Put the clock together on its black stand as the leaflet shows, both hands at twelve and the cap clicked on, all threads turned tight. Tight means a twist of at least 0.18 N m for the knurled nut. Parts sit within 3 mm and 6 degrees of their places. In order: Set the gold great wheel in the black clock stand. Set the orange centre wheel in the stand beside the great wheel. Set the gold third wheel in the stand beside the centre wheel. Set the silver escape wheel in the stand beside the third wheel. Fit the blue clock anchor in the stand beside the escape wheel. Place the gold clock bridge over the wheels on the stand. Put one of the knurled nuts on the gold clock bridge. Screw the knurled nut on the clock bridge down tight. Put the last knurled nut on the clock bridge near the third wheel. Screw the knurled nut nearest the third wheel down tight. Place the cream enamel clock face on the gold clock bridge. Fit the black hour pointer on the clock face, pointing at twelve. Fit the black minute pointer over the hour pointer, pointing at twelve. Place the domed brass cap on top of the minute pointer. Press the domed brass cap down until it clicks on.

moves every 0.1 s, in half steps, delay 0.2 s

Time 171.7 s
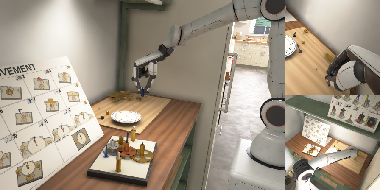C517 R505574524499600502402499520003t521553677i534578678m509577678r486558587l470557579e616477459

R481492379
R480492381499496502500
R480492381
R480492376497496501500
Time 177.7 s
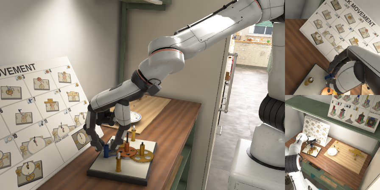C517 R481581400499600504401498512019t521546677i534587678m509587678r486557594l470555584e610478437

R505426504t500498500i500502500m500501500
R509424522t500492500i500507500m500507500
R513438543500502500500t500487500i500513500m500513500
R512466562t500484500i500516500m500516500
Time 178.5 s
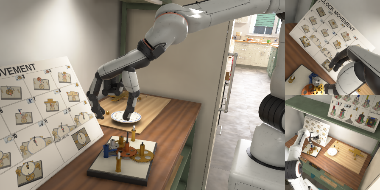C517 R484563414499600504401498514061t521526677i534608678m509608678r486557594l470555584e620475443

R513508577502504501500t501482499i500517499m500517499
R511508578t500483499i500516499m500517499
R509510577500504500500t500486500i499510500m500515500
R507510577t500491500i500507500m500509500
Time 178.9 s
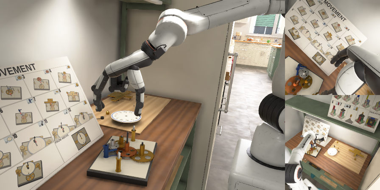C517 R486565430498600504401498516107t522503677i534630678m509630678r486557594l470555584e625475445

R506508579i500505500
R504510578503502499500
R504510578502504501500
R503508577502504501500
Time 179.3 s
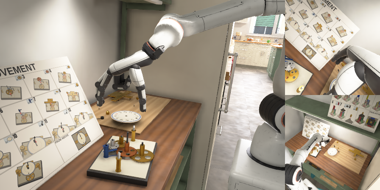C517 R487567447498600503402498518129t521491677i534641678m509642678r486557594l470555584e627475446

R503508577500506500500
R500508578
R500510578500504500500
R500510578500504500500
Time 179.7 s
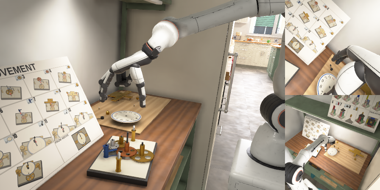C517 R486569463499600503402498521130t521491676i534642678m509642678r486557594l470555584e625475446

R500510578499506502500
R499510580
R500510578502504501500
R498510578502504501500
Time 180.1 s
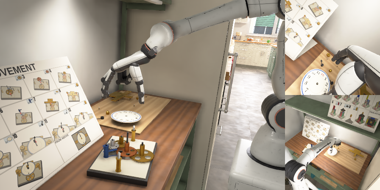C517 R486571479499600502403498524130t521491676i534642678m509642678r486557594l470555584e621475448

R498508578502504501500
R499510580500504500500
R497510580499504502500
R498510578499504502500
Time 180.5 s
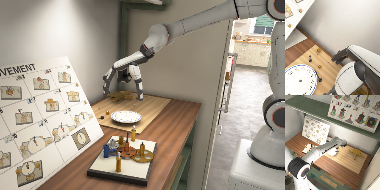C517 R484573496499600502404498527130t521491676i534642678m509642678r486557594l470555584e615476452

R499510576
R501510577502504501500
R499510576502504501500
R498510578500504500500
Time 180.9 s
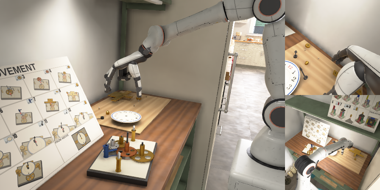C517 R483574510499600501404498529130t521491676i534642678m509642678r486557594l470555584e609478458

R498512578500504500500
R498512578501504503500
R499510576501504503500
R499510576499504502500
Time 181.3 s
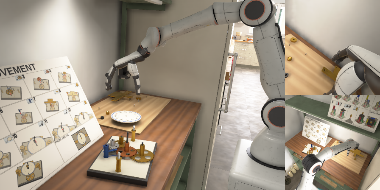C517 R482577529499600501405499532130t521491676i534642678m509642678r486557594l470555584e602482465

R498512571500504500500
R500516553
R502518530501502503500
R502512513
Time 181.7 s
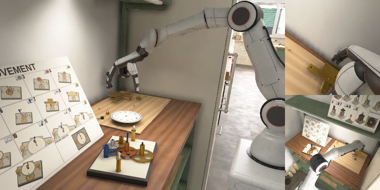C517 R480579544499600500406499534130t521491676i534642678m509642678r486557594l470555584e596487474

hold
hold
R504502499
hold
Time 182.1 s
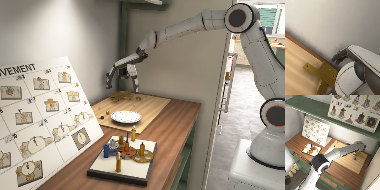C517 R480581547498600500406498534130t521491676i534642678m509642678r486557594l470555584e594488476

hold
hold
hold
R504502499
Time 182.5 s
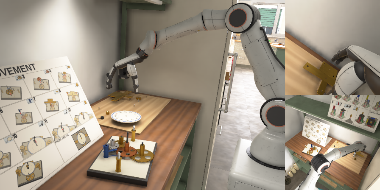C517 R480581547498600501406498534130t521491676i534642678m509642678r486557594l470555584e595488476

R505502498
hold
hold
hold
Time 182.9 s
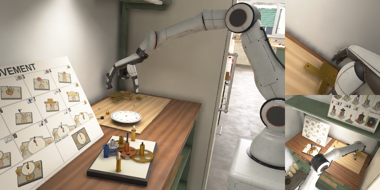C517 R480581546498600501406498534130t521491676i534642678m509642678r486557594l470555584e595488476

R504510501
R501518503501500498500
R501530503
R504534501
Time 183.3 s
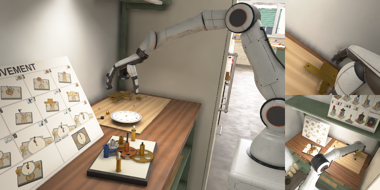C517 R480582546498600501406498534130t521491676i534642678m509642678r486557594l470555584e595488476

R504532501
R504522501
R504512501
hold
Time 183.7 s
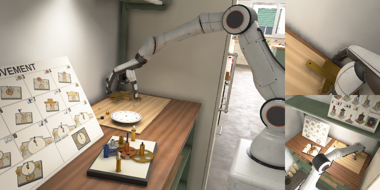C517 R479588546499600501406499534130t521491676i534642678m509642678r486557594l470555584e593489477

hold
Rt500503500i500496500m500497500
Rt500506500i500494500m500495500
Ri500494500m500495500
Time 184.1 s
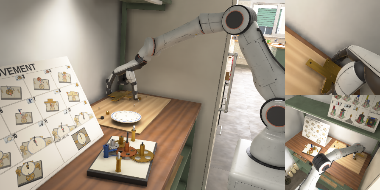C517 R479589546499600501406499534130t521491676i534642678m509642678r486557594l470555584e592490477

Rt500505500i500494500m500495500
Rt500505500i500499500m500495500
Rt500501500m500495500
Rt500503501i500497501m500499500
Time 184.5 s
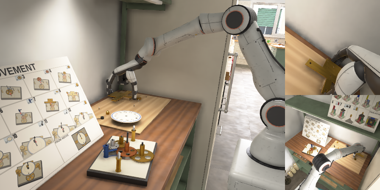C517 R479589546499600501406499534117t522498676i534635678m509636678r486557594l470555584e593490477

Rt500509501i500493501m500497500r500500498l500501498
Rt500516501i499491501m500494500r500500496l501501496
Rt500517501i499491501m500492500r500500496
Rr500500496l501501496
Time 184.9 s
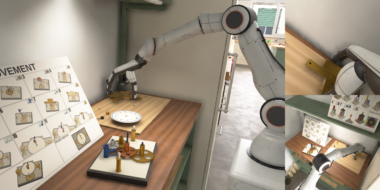C517 R479589546499600501406499534115t522499677i534635678m509635678r486557592l470556583e593490477

Rr500500496l501501497
Rr500500496l501501497
Rr500501496l500501497
hold
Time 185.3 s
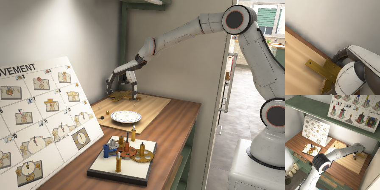C517 R479589546499600501406499534114t521499677i534634678m509635678r486557587l470557578e593490477

R506494502r500501496l500501497
R506484502
R504478501r499501497l500501497
R504478499
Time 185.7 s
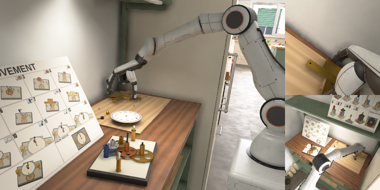C517 R479589546499600501406499535114t521499677i534634678m509635678r486558583l470558575e593490477

R504486499r499502498
R504492501
hold
hold
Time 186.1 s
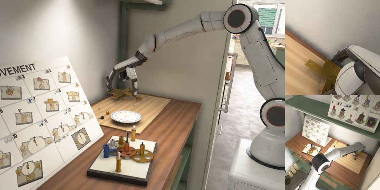C517 R479585546499600501406499534114t521499677i534634678m509635678r486560580l469559573e594489476

R506490494
R507480481
R508478452
R512482424500496500500
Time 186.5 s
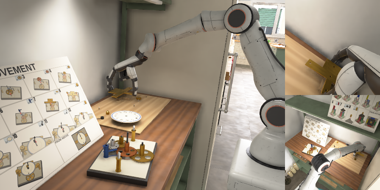C517 R480583545499600501406499535114t521499677i534634678m509635678r486560580l469559572e594488476

R515482397
R518480383498496499500
R518480377498494499500
R517480379498494499500
